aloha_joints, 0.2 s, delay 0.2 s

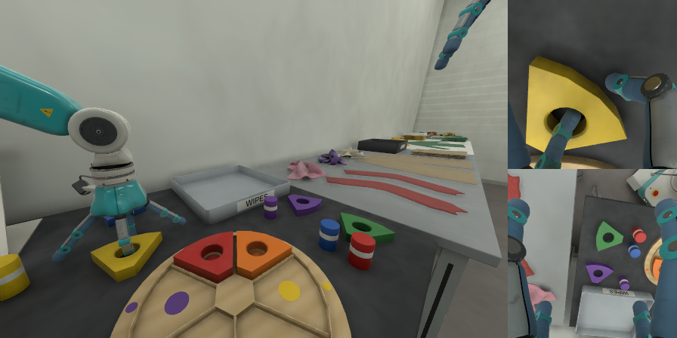R joints 92 80 -55 92 108 -115 -51, 436 -385 349, 0 0 -100, 0 100 0, 126, tips 0 -73 123, 72 0 123, 0 72 123, -72 0 123. L joints 90 52 -103 99 -87 61 91, 469 216 15, 1 0 -100, 88 47 1, 37, tips 0 25 123, 96 0 109, 0 -25 123, -96 0 109. Torso joints 402. Base. Camera 171 -6 242, 96 -6 -27, -7 -100 0
[1.576, 0.910, -1.798, 1.729, -1.512, 1.056, 1.584, 0.29, 0.000, 0.025, 0.123, 0.096, 0.000, 0.109, 0.000, -0.025, 0.123, -0.096, 0.000, 0.109, 1.607, 1.395, -0.955, 1.607, 1.879, -2.010, -0.894, 1.00, 0.000, -0.073, 0.123, 0.072, 0.000, 0.123, 0.000, 0.072, 0.123, -0.072, 0.000, 0.123, 0.402, 0.000, 0.000, 0.000]

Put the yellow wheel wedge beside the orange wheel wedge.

[1.576, 0.910, -1.798, 1.729, -1.511, 1.056, 1.584, 0.04, 0.000, 0.013, 0.121, 0.093, 0.000, 0.111, 0.000, -0.012, 0.120, -0.094, 0.000, 0.110, 1.607, 1.395, -0.955, 1.607, 1.879, -2.010, -0.894, 1.00, 0.000, -0.073, 0.123, 0.072, 0.000, 0.123, 0.000, 0.072, 0.123, -0.072, 0.000, 0.123, 0.402, 0.000, 0.000, 0.000]
